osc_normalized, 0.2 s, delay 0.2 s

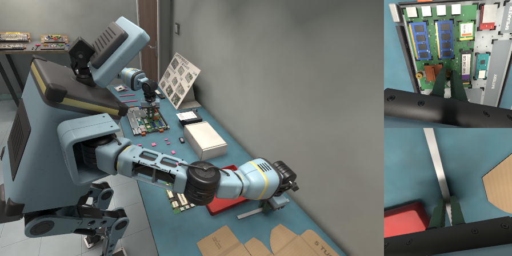R 538 -647 17, 0 0 -100, -33 -94 0, 12. L 488 167 37, -1 0 -100, -86 52 0, 12. Base. Camera -27 -762 713, 56 59 -58, 76 -64 9

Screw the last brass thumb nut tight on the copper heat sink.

[0.000, 0.000, 0.000, 0.000, 0.000, 0.000, 1.00, 0.002, 0.000, 0.000, 0.000, 0.001, -0.674, 0.84, 0.000, 0.000, 0.000]
